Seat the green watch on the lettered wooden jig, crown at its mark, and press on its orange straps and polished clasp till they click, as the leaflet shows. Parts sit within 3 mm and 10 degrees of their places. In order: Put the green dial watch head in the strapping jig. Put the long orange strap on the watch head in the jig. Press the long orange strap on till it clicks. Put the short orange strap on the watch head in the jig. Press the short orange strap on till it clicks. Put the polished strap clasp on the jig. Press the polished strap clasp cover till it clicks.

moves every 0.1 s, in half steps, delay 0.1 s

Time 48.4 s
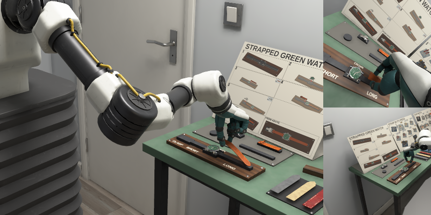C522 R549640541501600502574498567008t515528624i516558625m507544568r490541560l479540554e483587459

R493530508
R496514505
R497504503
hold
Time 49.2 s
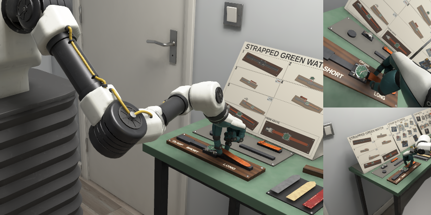C522 R548648543501600502574498568008t515528624i516558625m507544568r490541560l479540554e477597464

R499508504
R499510504500498500500
R499506502
hold
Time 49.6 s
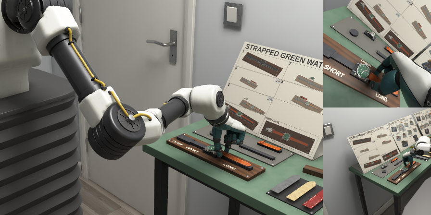C522 R548650543501600502572498570008t515528624i516558625m507544568r490541560l479540554e476599465

hold
hold
Rt500502499i500498499
Rt500499500i500501500
Rt500497500i500502500
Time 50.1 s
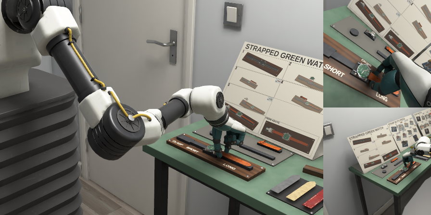C522 R548650543501600502572498570008t515528624i516558625m507544568r490541560l479540554e476599465

Rt500496500i499504500
Rt500493500i499511500m500500502r500500502l500500502
Rt500497500i499510500m500499503r500499504
Rt500501500i500506500m500499504r500499505
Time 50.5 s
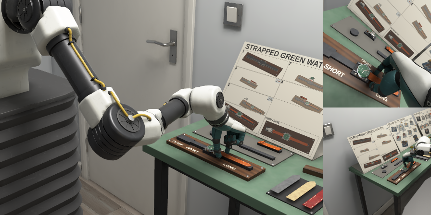C522 R548650543501600502572498570013t515524624i515562625m507544568r490541560l479540554e476599465

Rt500502500r500499503l500500502
R499490502m500500502r500500502
R499476502m499501502l500500502
R489472498498500499500
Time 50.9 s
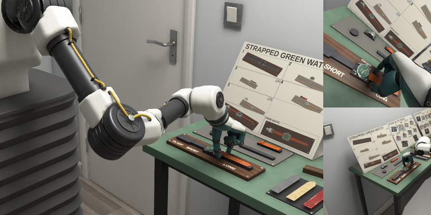C522 R548650543501600502572498570018t515523624i515570625m507542572r491540565l478540557e476599465

R474480491m500501502r500500501l500499501
R466494487499500502500l501499501
R468504488
R478512494
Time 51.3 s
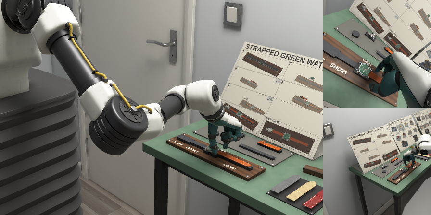C522 R544646541501600501572499570018t515523624i515570625m506543574r491540566l479539559e478592459

R489518498
R497522500499500502500
R498526499
R497528497
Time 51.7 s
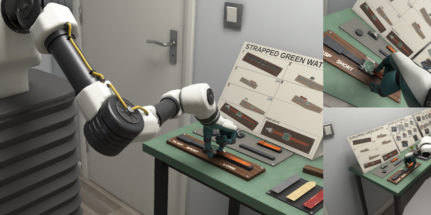C522 R541648541502600502571498570018t515523624i515569625m507544574r491540566l479539559e476593458

R497528497496502505500
Ri501503502
R495526496i500504502
Ri500505502
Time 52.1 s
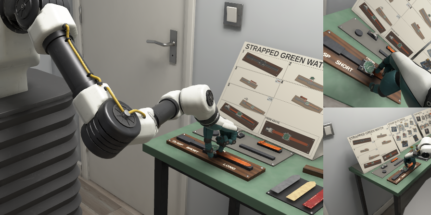C522 R542649541503600502572496570017t515523624i515566624m507544574r491540566l479539559e475595459

R494522495i500506502
R494508495i501507502
R501490498i501508503
R526472509
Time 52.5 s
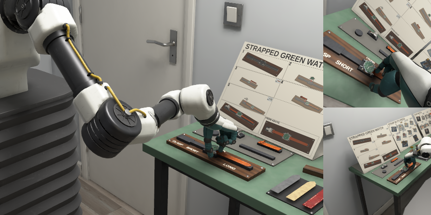C522 R541648541502600502572497570018t515523624i515568625m507544574r491540566l479539559e476594458

R557458523497500500500i500504501
R580468533498500499500i499497499
R592486537i499496498
R597496541
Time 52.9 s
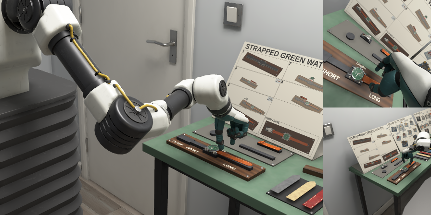C522 R552643544501600500572499569020t515523624i516573627m507544574r491540566l479539559e481596466

R599496541501500498500
R601498540
R598498537
R590500536
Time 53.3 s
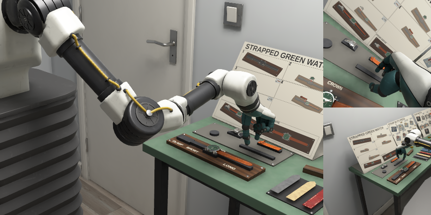C522 R570643551500600501572499569019t515523624i515570625m507544574r491540566l479539559e488603491

R579504531
R554514520
R528520508
R507516498
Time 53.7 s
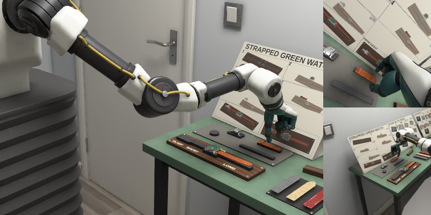C522 R589645559500600501572499570019t515523624i515570625m507544574r491540566l479539559e497596513

hold
R497496497500500497500
hold
hold
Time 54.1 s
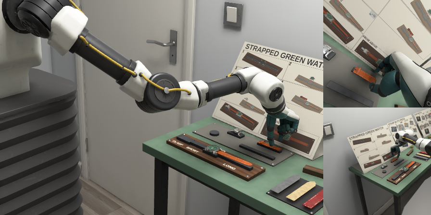C522 R590647559501600501572498569019t515523624i515570625m507544574r491540566l479539559e497595515

R497512500t500505500i500496500
R498526499
R496528499i500496500
R497518500t500504500i500496500
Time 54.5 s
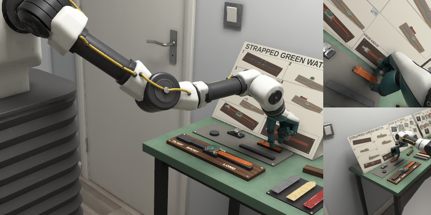C522 R590650559501600501572498569014t515527624i515568625m507544574r491540566l479539559e497595517

R496508499t500504500i500496500
Rt500504500i500496500
Rt500504500i501496500
Rt499500500i500499500
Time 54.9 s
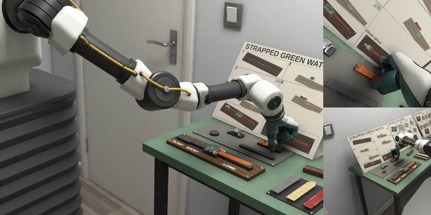C522 R590653559502600501572498569008t515531625i515564625m507544574r491540566l479539559e497595518

Rt500504499i500496499m500500499r500500499l500500499
Rt500505498i500495498m500500497r500500497l500500498
Rt500506498i501494498l500500497
Ri501495499m500500497r500500497
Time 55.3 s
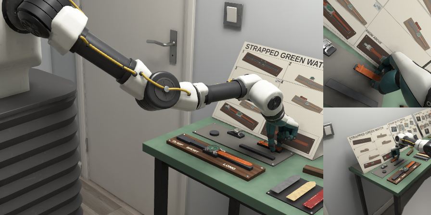C522 R590653559502600501572498569007t515531624i515562625m507544573r491540564l479539558e497595518

Rt500506499m500500497r499500497l500500498
Rm500500497l500501498
Rm500500497r500501498
hold
